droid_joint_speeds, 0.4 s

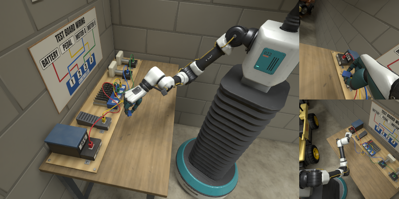R joints 15 30 101 13 -62 18, 555 -420 163, 29 -11 -95, 93 -19 31, 6, tips 15 32 124, 15 61 125, 7 45 62, -10 42 56, -22 42 51. Torso joints 427. Base. Camera 946 -6 782, -58 -44 -68, -64 77 6

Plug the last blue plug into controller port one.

[0.00, 0.20, -0.14, 0.06, 0.07, -0.74, 1.00, 0.000, 0.000, 0.000, 0.000, 0.000, 0.000, 0.000, 0.000, 0.000, 0.000, 0.000, 0.000, 0.000, 0.000, 0.000, 0.000, 0.000, 0.000, 0.000]
